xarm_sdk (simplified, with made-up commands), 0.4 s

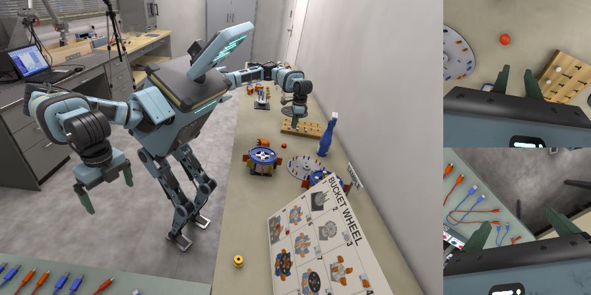R 274 -577 240, 0 0 -100, 0 100 0, 110. L 510 351 125, 1 0 -100, -42 91 0, 30. Base. Camera 753 -788 708, -43 70 -57, 84 54 3
right.set_servo_cartesian([273.7, -577.0, 239.8, -180.0, 0.1, 180.0])
right.set_gripper_position(850)
left.set_servo_cartesian([509.7, 350.6, 124.6, -179.7, 0.2, -154.9])
left.set_gripper_position(234)
base.move(0.0, 0.0, 0.0)

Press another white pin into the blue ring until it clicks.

right.set_servo_cartesian([273.7, -577.0, 240.0, -179.9, 0.1, 180.0])
left.set_servo_cartesian([512.0, 465.4, 100.7, -180.0, 0.3, -154.8])
